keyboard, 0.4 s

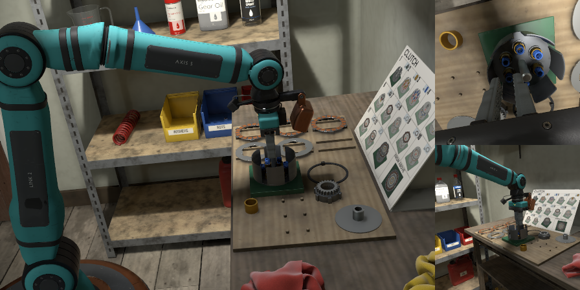R 52 668 1156, 0 100 0, 1 0 100, 18. Camera 793, -6 48 88, 99 13 0

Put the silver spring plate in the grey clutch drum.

> d72 f20 s68 q3 z22
